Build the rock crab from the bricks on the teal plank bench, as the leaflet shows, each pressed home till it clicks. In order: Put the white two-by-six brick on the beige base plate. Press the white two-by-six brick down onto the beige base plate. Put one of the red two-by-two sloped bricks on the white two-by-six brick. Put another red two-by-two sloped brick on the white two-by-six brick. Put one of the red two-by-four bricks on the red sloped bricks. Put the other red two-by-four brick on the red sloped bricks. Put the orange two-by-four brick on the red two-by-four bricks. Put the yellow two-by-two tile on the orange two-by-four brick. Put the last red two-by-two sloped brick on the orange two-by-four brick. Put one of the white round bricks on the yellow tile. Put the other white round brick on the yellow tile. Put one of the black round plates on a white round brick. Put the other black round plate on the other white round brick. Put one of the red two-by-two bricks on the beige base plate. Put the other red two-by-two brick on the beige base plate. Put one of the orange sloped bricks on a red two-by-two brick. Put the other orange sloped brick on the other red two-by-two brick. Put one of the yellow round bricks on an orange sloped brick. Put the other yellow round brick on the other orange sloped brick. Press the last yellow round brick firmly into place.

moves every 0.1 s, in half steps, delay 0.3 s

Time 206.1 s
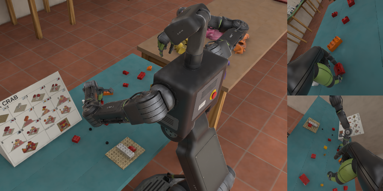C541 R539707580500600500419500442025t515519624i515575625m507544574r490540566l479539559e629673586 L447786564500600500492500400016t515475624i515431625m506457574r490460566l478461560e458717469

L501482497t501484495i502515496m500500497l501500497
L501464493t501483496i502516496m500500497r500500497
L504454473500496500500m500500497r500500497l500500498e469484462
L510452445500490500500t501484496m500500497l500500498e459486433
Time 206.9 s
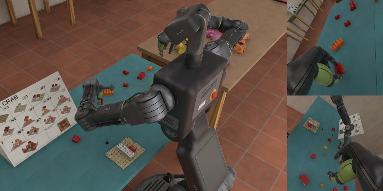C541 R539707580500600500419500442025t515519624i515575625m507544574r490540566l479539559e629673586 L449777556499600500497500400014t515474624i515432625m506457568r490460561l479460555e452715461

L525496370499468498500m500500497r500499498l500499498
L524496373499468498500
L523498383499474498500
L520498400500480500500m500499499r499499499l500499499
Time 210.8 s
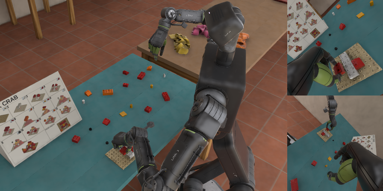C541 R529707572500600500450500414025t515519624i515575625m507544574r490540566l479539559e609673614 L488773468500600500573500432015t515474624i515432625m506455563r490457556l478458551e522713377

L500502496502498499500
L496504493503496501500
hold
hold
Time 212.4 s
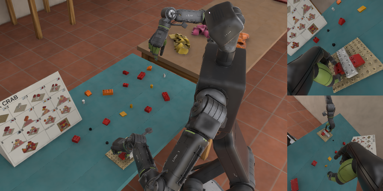C541 R529707572500600500450500414025t515519624i515575625m507544574r490540566l479539559e609673614 L487783467501600501575500434015t515474624i515432625m506455563r490457556l478458551e525717378

hold
L501502497t503482495i503518495r500499500
L501510497t503480494i503520494
L503516496
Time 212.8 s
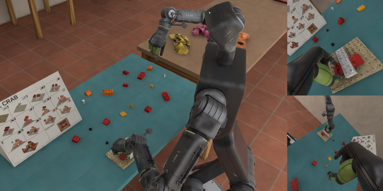C541 R529707572500600500450500414025t515519624i515575625m507544574r490540566l479539559e609673614 L487784468501600502575501434015t515474624i515432625m506455563r490457556l478458551e525717379

L503516496
L503514496
L503514496
hold
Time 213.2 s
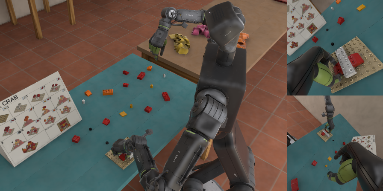C541 R529707572500600500450500414025t515519624i515575625m507544574r490540566l479539559e609673614 L487785467500600502575501434015t516473624i515433625m506455563r490457556l478458551e525718379

L503514496
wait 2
L501498497500500500500t501490498i501510498
Lt500499500i500500501
Lt500502500i500498500
L502500499t500504500i500496500
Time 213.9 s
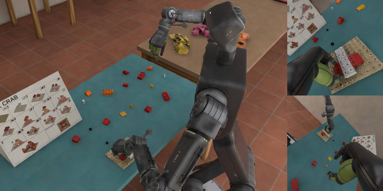C541 R529707572500600500450500414025t515519624i515575625m507544574r490540566l479539559e609673614 L487785467500600502575501434015t516474624i515433625m506455563r490457556l478458551e525718379

Lt500506500i500494499m500501503r500501502l500501501
Lm500501507r500500504l501502505
Li500497500m500502507r500501505l500501503
L502496499t500504500i500496500m500501507r500503505l501502503
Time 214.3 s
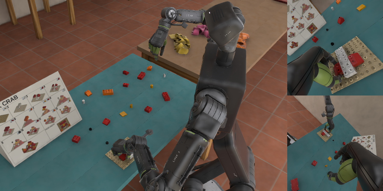C541 R529707572500600500450500414025t515519624i515575625m507544574r490540566l479539559e609673614 L487785467500600502575501434021t515478624i515428625m506455564r490457556l478458551e526718379

L502484499r500503504l501502503
L498472501m500500503r500502503
L492464515r500500502l500500502
L486462534500498500500r500500502l500500501
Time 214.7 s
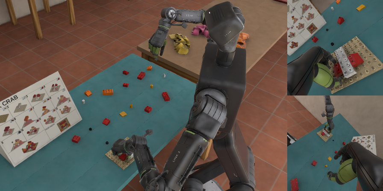C541 R529707572500600500450500414025t515519624i515575625m507544574r490540566l479539559e609673614 L487785467500600502575501434027t515482624i515424625m506457572r490459562l478461555e526718379

L474468563500496500500l500500501
L463480585500494500500r500500502l500500501
L456490597498492501500
L454494603498490501500l500499501
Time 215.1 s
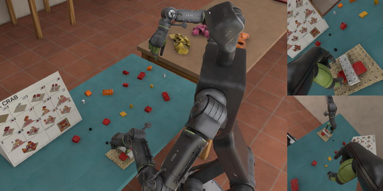C541 R529707572500600500450500414025t515519624i515575625m507544574r490540566l479539559e609673614 L485777473500600502576501435029t515484624i515423625m506457574r490460565l479462558e523718381

L454496603500490500500e459520611
L456498602500492500500e463510611
L456500602498492501500e471504614
L458500598499492503500
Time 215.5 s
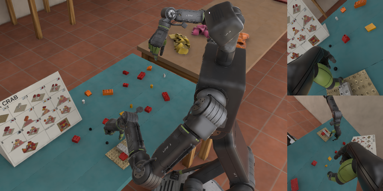C541 R529707572500600500450500414025t515519624i515575625m507544574r490540566l479539559e609673614 L475776495500600501580500439029t515484624i515423625m506457574r490460566l478461559e514726402

L461500586501492502500
L467498571501494502500
L477498550501496502500
L486498530
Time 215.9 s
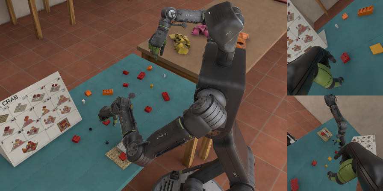C541 R529707572500600500450500414025t515519624i515575625m507544574r490540566l479539559e609673614 L465776517500600500583500444029t515484624i515422625m506457574r490460566l478461560e507727427

L495500512
L498498501
hold
hold
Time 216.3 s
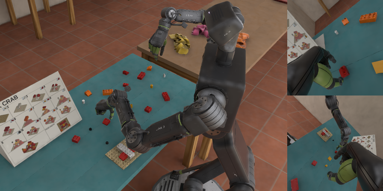C541 R529707572500600500450500414025t515519624i515575625m507544574r490540566l479539559e609673614 L460776527500600500585500447029t515484624i515422625m506457574r490460566l478461560e506725441

L501510497
L503522496500498500500
L503530496
L500534496
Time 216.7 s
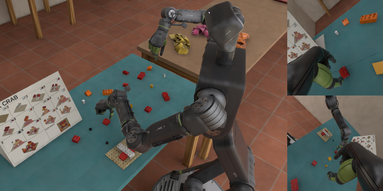C541 R529707572500600500450500414025t515519624i515575625m507544574r490540566l479539559e609673614 L460777528500600500584500447029t515484624i515422625m506457574r490460566l478461560e506725441

L500530496
L501520497
L502510499
hold
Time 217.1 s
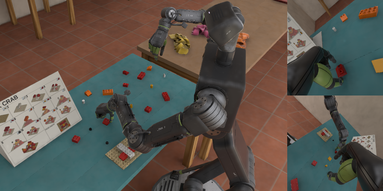C541 R529707572500600500450500414025t515519624i515575625m507544574r490540566l479539559e609673614 L460785527500600500585500447029t515484624i515422625m506457574r490460566l478461560e508727442

hold
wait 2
L503496496t500495500i500504500
L503496496500498500500
Li500504500
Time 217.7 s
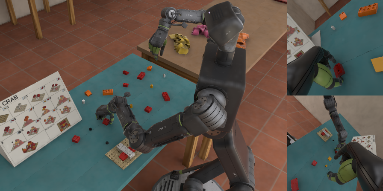C541 R529707572500600500450500414025t515519624i515575625m507544574r490540566l479539559e609673614 L460786527500600500585500447029t515484624i515422625m506457574r490460566l478461560e509727443

Lt500496500i500504500
Lt500496500i500504500
Li500504500
Lt500496500i500504500
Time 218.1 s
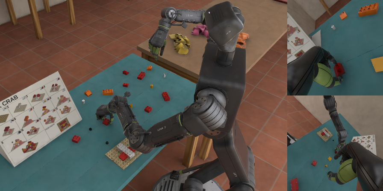C541 R529707572500600500450500414025t515519624i515575625m507544574r490540566l479539559e609673614 L460786527500600500585500448022t515479624i515427625m506457574r490460566l478461560e509727443

Lt500496500i500504500
Lt500496500i500504500
Lt500495499i501505499r500500499
L503498496t500489497i501511497m500500498r500500497l501500497
L506494486t501483495i502516495m500500497
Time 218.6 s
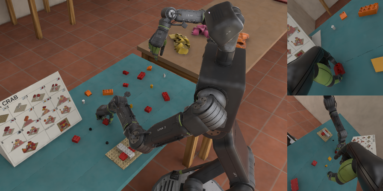C541 R529707572500600500450500414025t515519624i515575625m507544574r490540566l479539559e609673614 L460786527500600500585500448016t516475625i515431625m507457574r490460566l478461560e509727443

L512490471500502500500m500500497r500500497e494500467
L517482451500504500500t501483495i502516495m500500497r500500497l501500498e495500442
L522476430502506499500m500500497r500500497l501499498e497502420
L530472410502508499500m500500497r500500497l500500498e502498400
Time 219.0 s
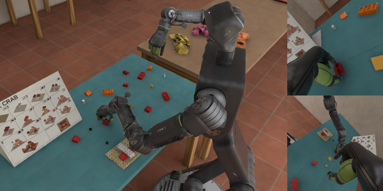C541 R529707572500600500450500414025t515519624i515575625m507544574r490540566l479539559e609673614 L461785524500600500585500447014t515473624i515432625m507457571r490460563l479461557e509728439

L535468398500510500500m500500497r500500497l500500498
L538466395499512498500
L539468392501512497500m500500497r500499497l500499498
L538470395501512497500
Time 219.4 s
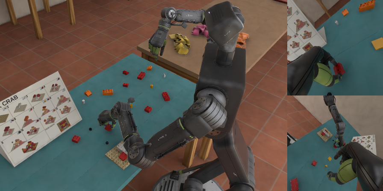C541 R529707572500600500450500414025t515519624i515575625m507544574r490540566l479539559e609673614 L466780509500600501583501444014t515473624i515432625m507457568r490460560l479460555e508728424

L536476400499512498500
L528488416500508500500m500499498r500499499l500499499
L521500437501504497500
L513514464501504497500
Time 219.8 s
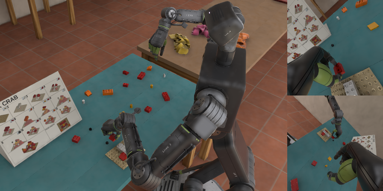C541 R529707572500600500450500414025t515519624i515575625m507544574r490540566l479539559e609673614 L475773484500600501576500436014t515473624i515432625m507457564r490460557l479460552e514721394

L504522487500502500500m500499499r499499499l500499499
L501518497e498500501
hold
hold
